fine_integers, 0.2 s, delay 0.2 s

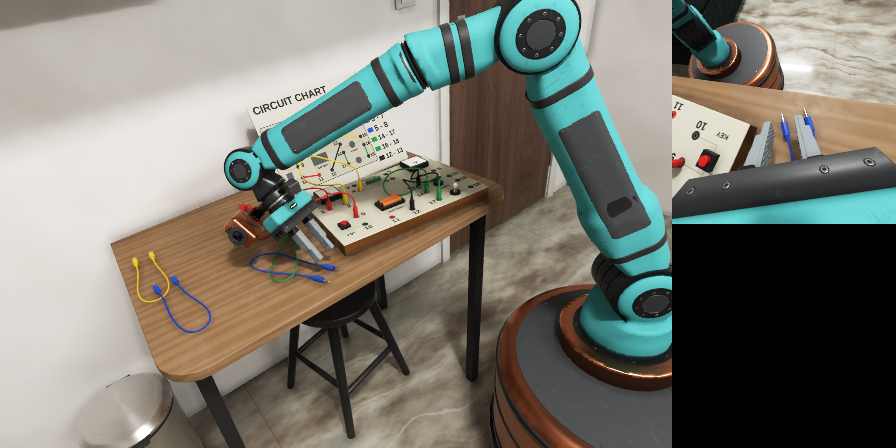R 187 647 811, -45 -47 -76, -73 69 0, 30. Base. Camera -513 671 1298, 85 -8 -52, -18 -97 -15
18729,64691,81130,9774,-22694,3581,2975,0,0,0

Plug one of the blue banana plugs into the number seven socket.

18864,64660,80034,10105,-22664,3624,2275,-3,2,0
